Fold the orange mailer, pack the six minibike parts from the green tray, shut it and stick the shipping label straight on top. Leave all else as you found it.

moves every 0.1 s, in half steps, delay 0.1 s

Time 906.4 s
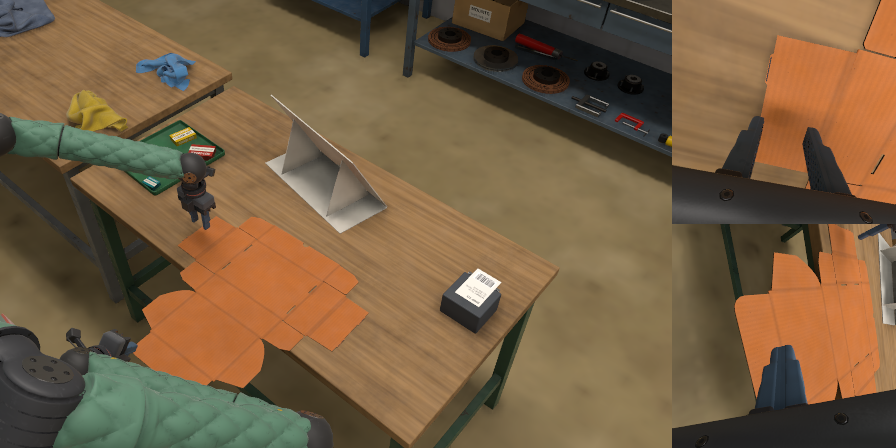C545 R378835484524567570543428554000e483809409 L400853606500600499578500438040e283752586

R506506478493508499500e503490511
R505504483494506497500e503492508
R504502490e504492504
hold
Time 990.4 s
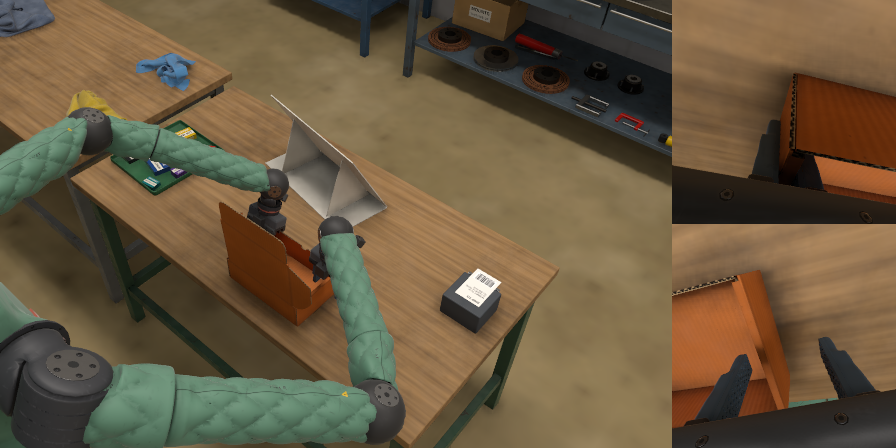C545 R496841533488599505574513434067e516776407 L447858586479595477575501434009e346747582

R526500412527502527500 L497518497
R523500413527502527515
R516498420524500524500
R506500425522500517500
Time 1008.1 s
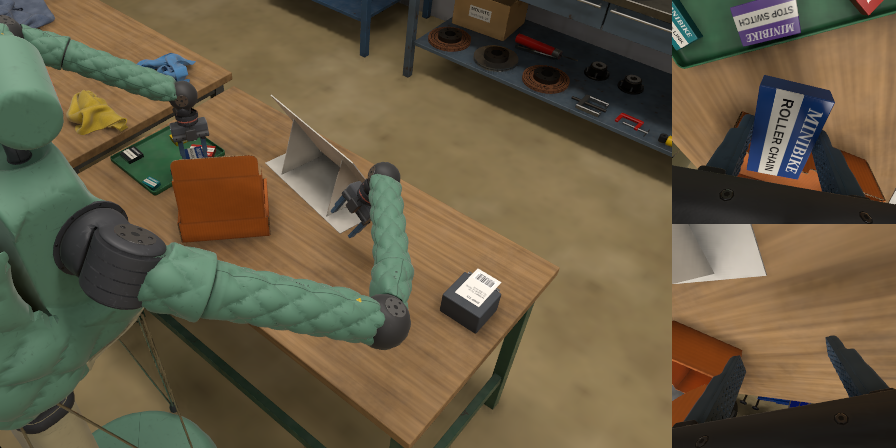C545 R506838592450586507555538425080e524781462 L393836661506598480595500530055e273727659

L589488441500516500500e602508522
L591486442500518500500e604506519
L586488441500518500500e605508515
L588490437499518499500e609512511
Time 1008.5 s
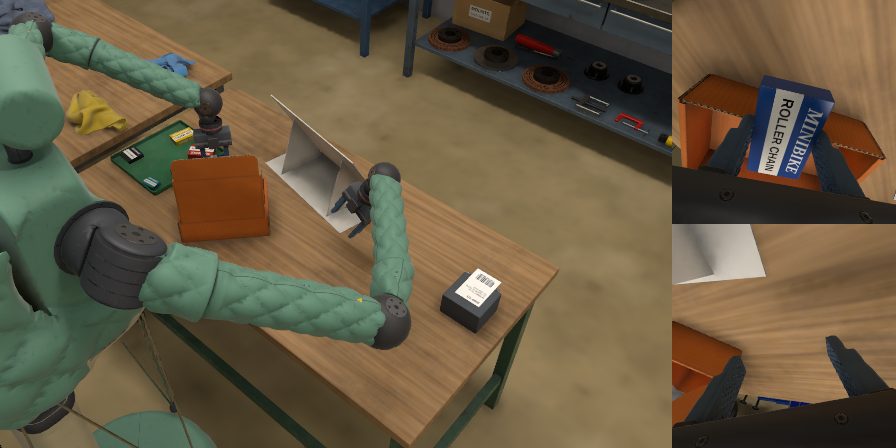C545 R506838592450586507555538425080e524781462 L412835649503598479598500518055e292727664

L583498432499512499500e605516506
L575506430e601518502
L558512436501502499500e585522499
L543510450e566514498
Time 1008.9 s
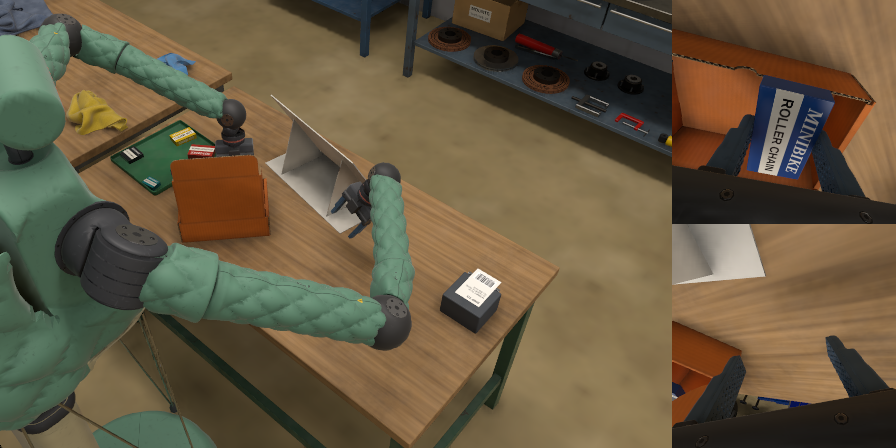C545 R506838592449586507555538425080e524781462 L429836635502598479599500511055e311729665

L520506472e540514498
L505498488
hold
hold
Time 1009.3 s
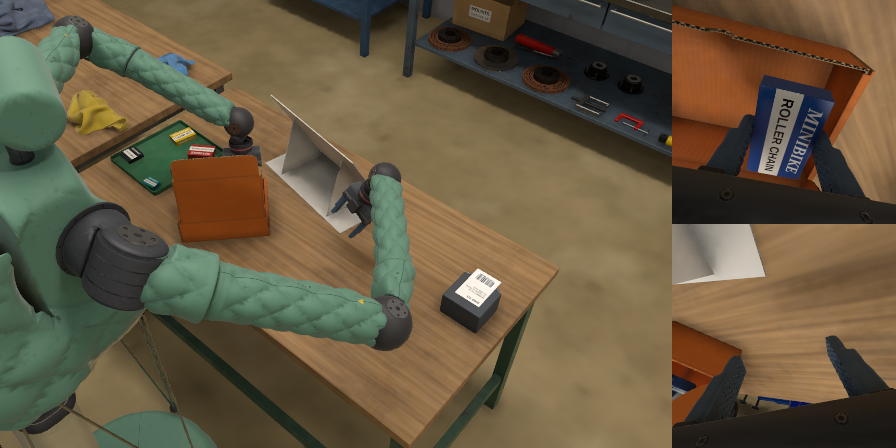C545 R506838592449586507555538425080e524781461 L433838630502598479599500511055e319730665

hold
hold
L499496501
hold
L499496501
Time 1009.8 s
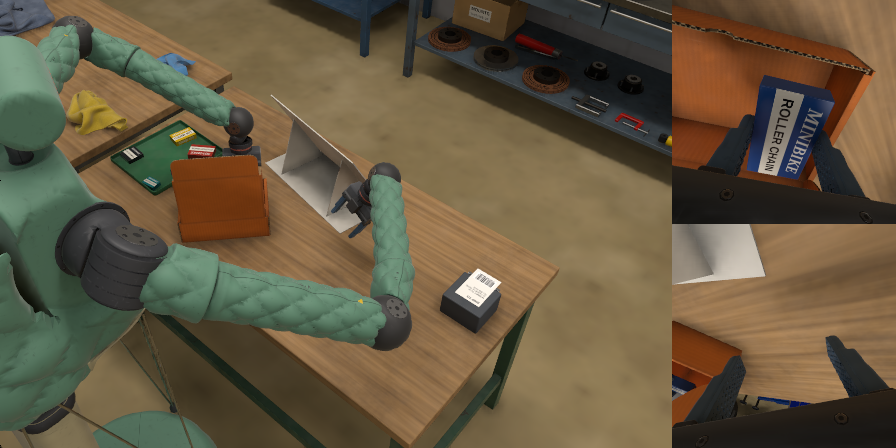C545 R506838592449586507555538425080e524781461 L433838630502598479599500511055e319730665

hold
hold
hold
L498518496
L500542494
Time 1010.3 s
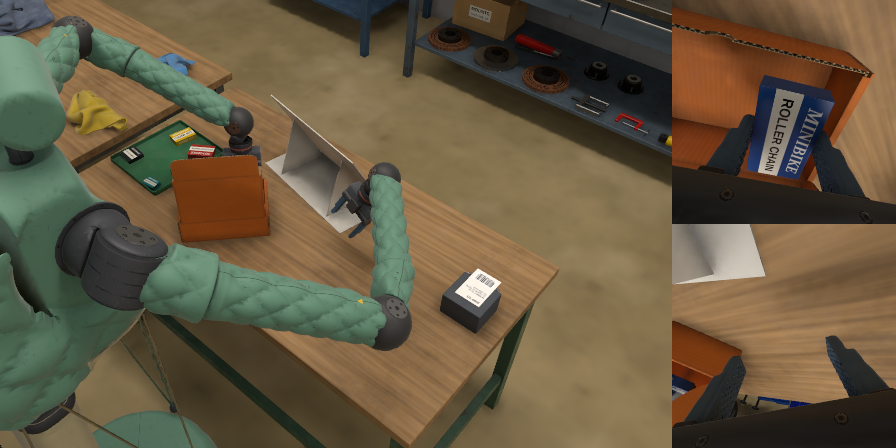C545 R506838592449586507555538425080e524781461 L433838630502598479599500511055e319730665

L501564490
L501572490e536544493
L501568490500498500500e538544491
L502556491e532540491
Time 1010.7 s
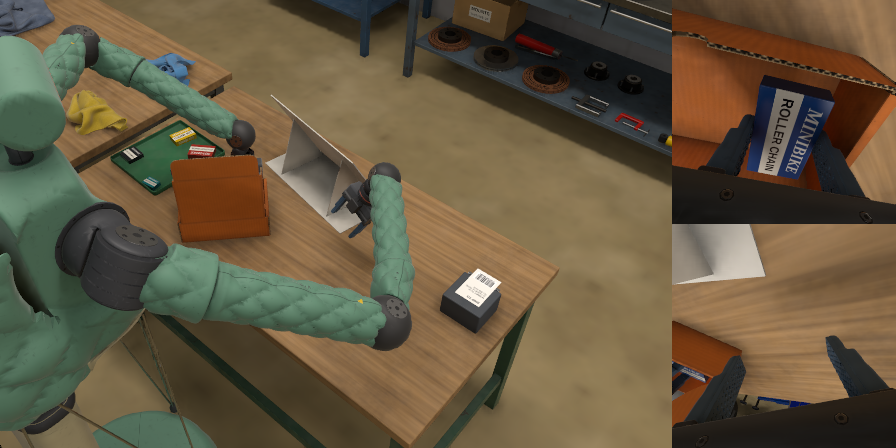C545 R506838592449586507555538425080e524781462 L433851629502598479599500511055e322738664

L498542493e525532493
L497526497
L499510499
L499500499
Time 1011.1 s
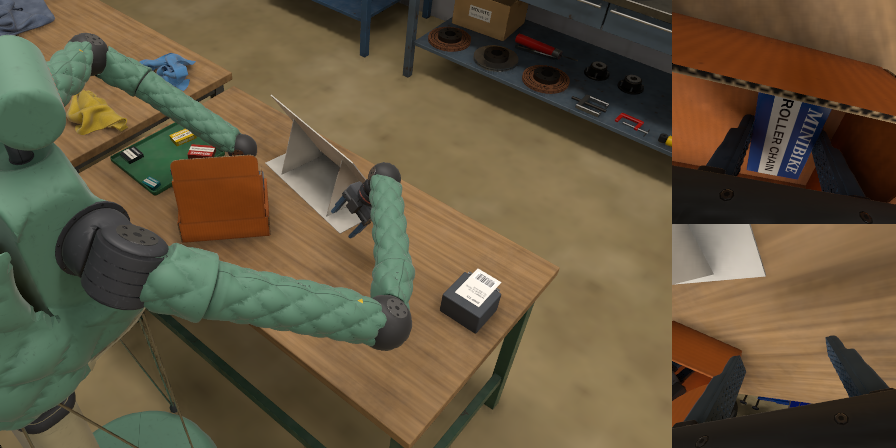C545 R506838592449586507555538425080e524781462 L434861628502598479599500511055e325743663

hold
hold
L499498499500500500510
L499498499500500500507
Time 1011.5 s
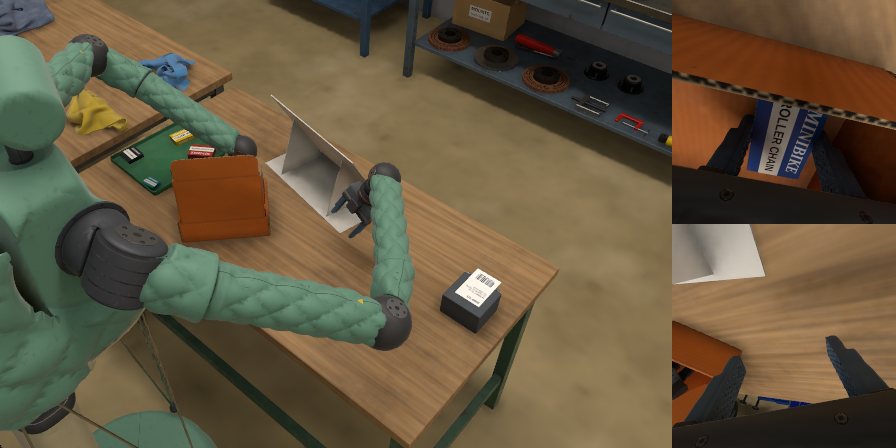C545 R506838592449586507555538425080e524781462 L434862628502598479599500511055e326743663

hold
hold
L497482500
L497452503
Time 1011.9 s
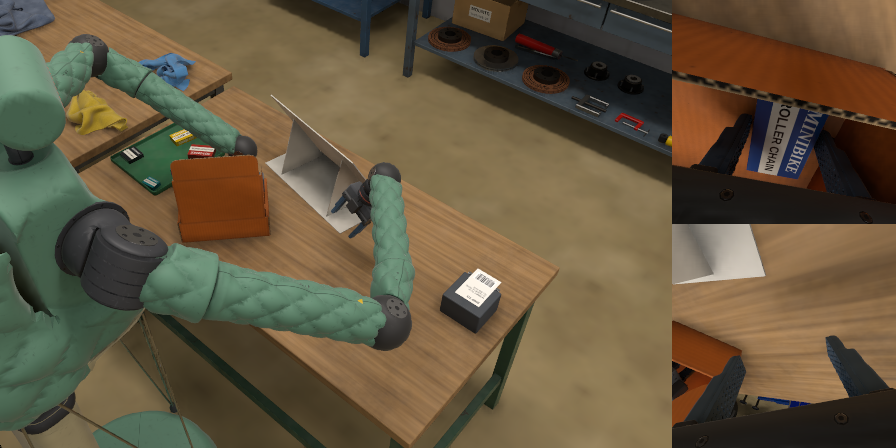C545 R506838592449586507555538425080e524781462 L434862628502598479599500511062e326743663

L497422506
L497402506e489456506
L489406515e483452506
L479418526
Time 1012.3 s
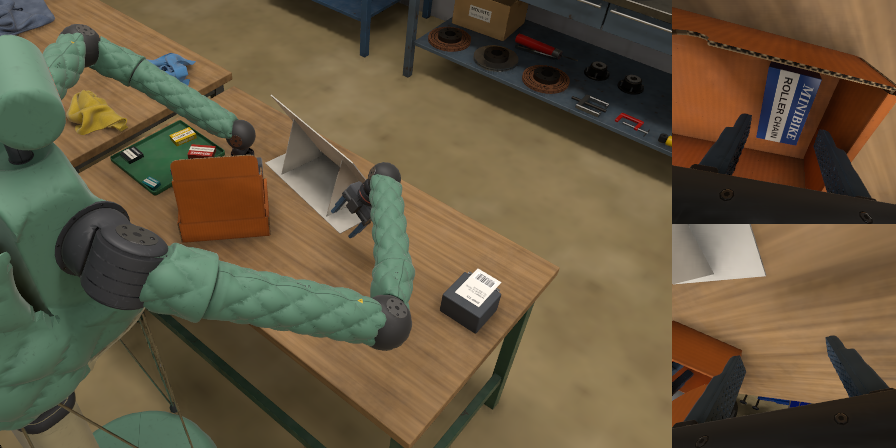C545 R506838592449586507555538425080e524781461 L434846629503598479599500511062e322736664

L461442546
L445460566
L436480579500508500500e446490500
L433496582500522500500
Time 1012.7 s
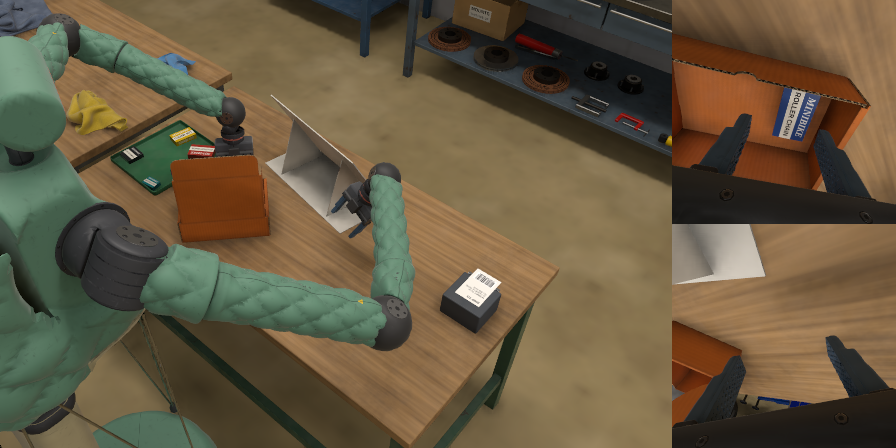C545 R506838592449586507555538425080e524781462 L425835640502598479599500511062e310729665

L435504587500530500500
L437510584501532501500
L439510585501532501503e483504498
L439510585501534501500
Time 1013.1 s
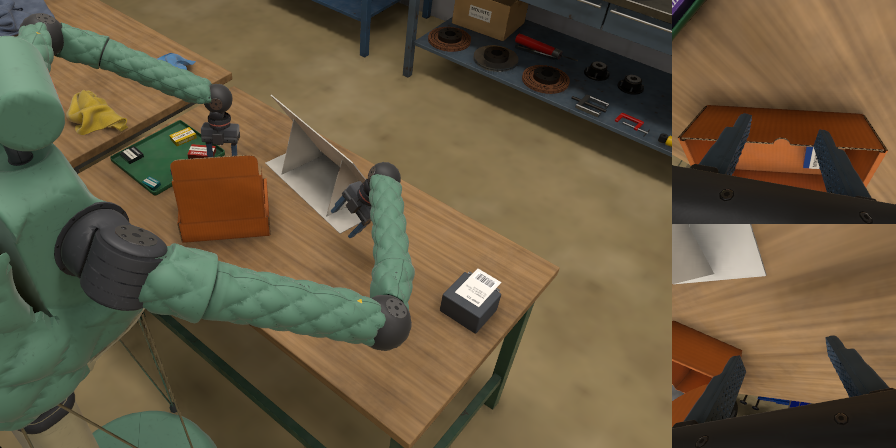C545 R506838592450586507555538425080e524781462 L412837659498598479599500489062e298729664

L440510583500534500500
L437512584500532500500
L437510586500532500500e496510499
L440510586501532501500e503504500
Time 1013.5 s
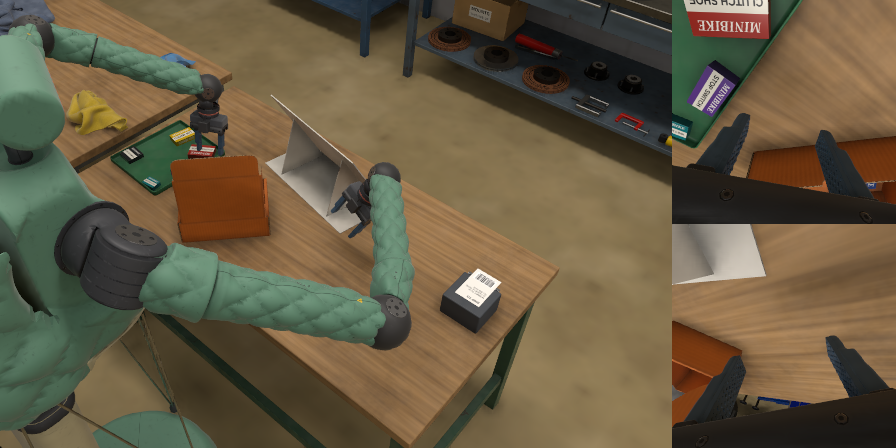C545 R506838592450586507555538425080e524781462 L399840678493598480594499466065e291729663

L440510586501532501500e507508501
L437510586501534501503e503514500
L440508583503534500500e507514501
L440508586501534499500e510514501
